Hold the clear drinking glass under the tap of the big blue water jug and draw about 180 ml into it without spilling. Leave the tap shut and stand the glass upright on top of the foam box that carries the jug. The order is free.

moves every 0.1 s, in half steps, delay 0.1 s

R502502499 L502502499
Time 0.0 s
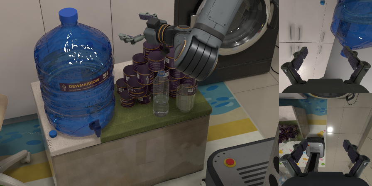C540 R628674683500600500596500527106e649645609 L486699582425517564440524423106e529658471

L506504498503496495500
L510510496509490486500
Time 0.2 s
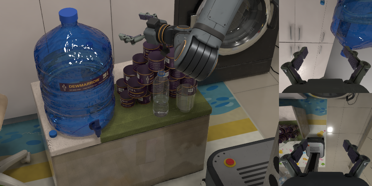C540 R628674683500600500596500527106e649645609 L486699582425518564440524423106e529658471

L516518494519480473500
L523528490528470459500
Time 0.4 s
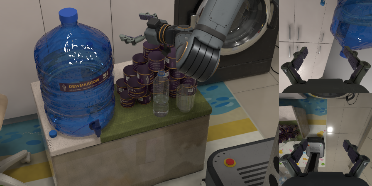C540 R628674683500600500596500527106e649645609 L486699582424519562443528422106e531659471

R503500497 L530534489536462450500
L536540487539458444500
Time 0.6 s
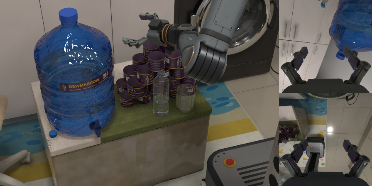C540 R628674683500600500596500527106e649645609 L488701581421522558453539421106e535662471

L540542488540456443500
L543544489542454442500
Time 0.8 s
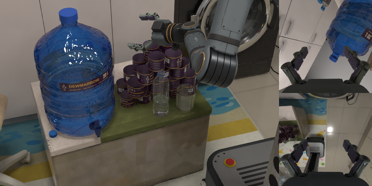C540 R628674683500600500596500527106e649645609 L490704580419528551468553421106e543666473

L545546490541452440500
L547546490541452440500
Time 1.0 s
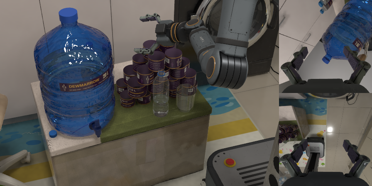C540 R629674683500600500596500527106e649645609 L494707580418535545487565425106e550670475

L552546492539452442500
L554546492539450442500
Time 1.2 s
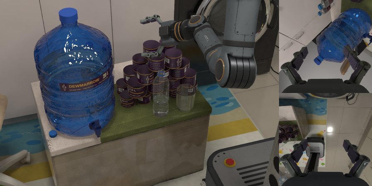C540 R629674683500600500596500527106e649645609 L497711579419543539507573432106e557673477

L558546494539450442500
L560546495538448440500
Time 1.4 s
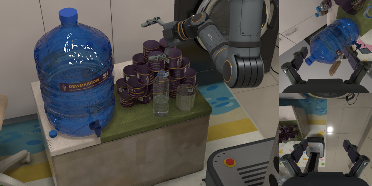C540 R629674683500600500596500527106e649645609 L500713579420550535521576439106e562675480

L564546497536448441500
L567546500535448440500
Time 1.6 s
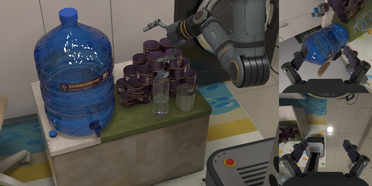C540 R629674683500600500596500527106e649645609 L505717578425560529545577455106e567676483

L569546500534448441500
L572544503532448440500
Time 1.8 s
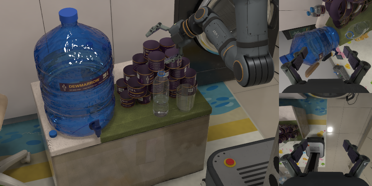C540 R629674683500600500596500527106e649645609 L510721578432569525562572469106e570677485

L576542505531446438500
L578540506528446438500
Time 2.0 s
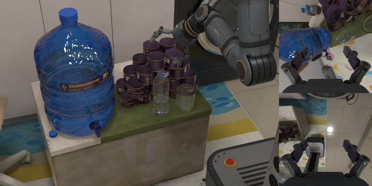C540 R629674683500600500596500527106e649645609 L516724579440576522575564485106e573678487

L582538508528446438500
L584536511525446438500
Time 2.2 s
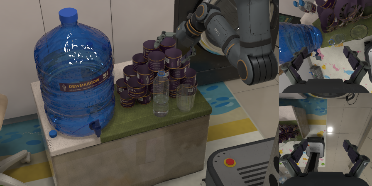C540 R629674683500600500596500527106e649645609 L522727579449584521586552501106e574678489

L586532513524446436500
L587530514520448435500
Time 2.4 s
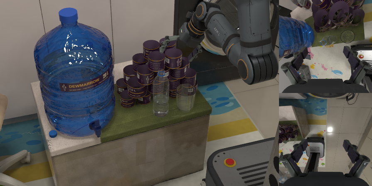C540 R629674683500600500596500527106e649645609 L528730580460589520591537517106e575678490

L580524512517454440500
L569520511513462448500
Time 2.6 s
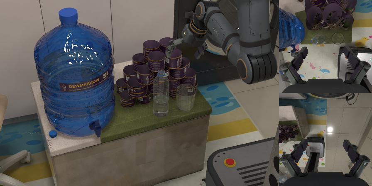C540 R629674683500600500596500527106e649645609 L534732581472594521593520531106e574679491

L549514507509474462500
hold
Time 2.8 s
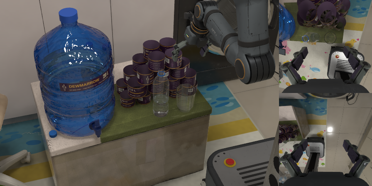C540 R629674683500600500596500527106e649645609 L540733582483596522591507541106e573679492

hold
L504504499502498496500
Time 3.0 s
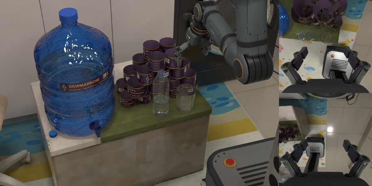C540 R629674683500600500596500527106e649645609 L542734583488597523589501545106e572679492

hold
hold
